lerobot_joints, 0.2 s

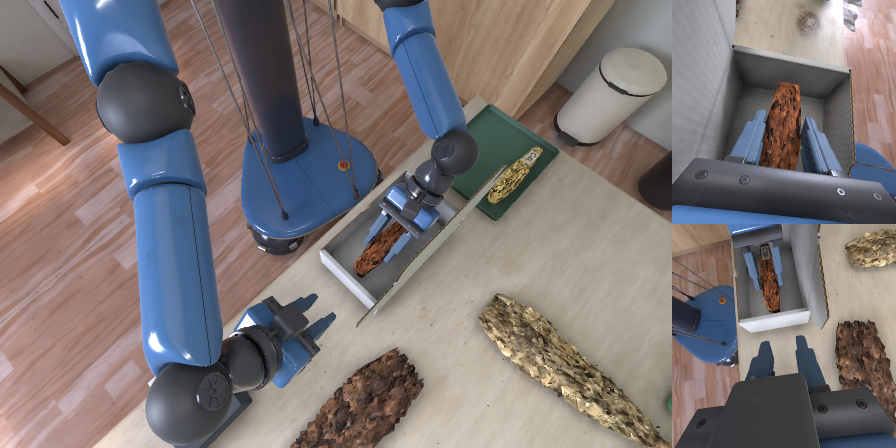R joints 18 44 45 37 -107 -114, 615 -255 912, -13 64 -75, 98 20 0, 30. L joints -18 20 62 42 -64 107, 556 -80 796, 14 -68 -72, -98 -20 0, 43. Torso joints 701. Base. Camera 700 -264 1440, -33 19 -92, 54 84 -2
{"right_j1.pos": 17.9, "right_j2.pos": 43.5, "right_j3.pos": 44.7, "right_j4.pos": 36.8, "right_j5.pos": -107.3, "right_j6.pos": -114.3, "right_grip.pos": 31, "left_j1.pos": -17.9, "left_j2.pos": 19.9, "left_j3.pos": 62.1, "left_j4.pos": 42.2, "left_j5.pos": -64.2, "left_j6.pos": 106.6, "left_grip.pos": 46, "t1.pos": 701.5, "forward.pos": 0.0, "left.pos": 0.0, "turn_left.pos": 0.0}

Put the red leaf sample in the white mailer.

{"right_j1.pos": 18.0, "right_j2.pos": 43.5, "right_j3.pos": 44.8, "right_j4.pos": 36.8, "right_j5.pos": -107.4, "right_j6.pos": -114.3, "right_grip.pos": 31, "left_j1.pos": -17.9, "left_j2.pos": 21.5, "left_j3.pos": 54.8, "left_j4.pos": 44.3, "left_j5.pos": -59.9, "left_j6.pos": 102.1, "left_grip.pos": 43, "t1.pos": 701.6, "forward.pos": -0.1, "left.pos": -0.1, "turn_left.pos": 0.0}
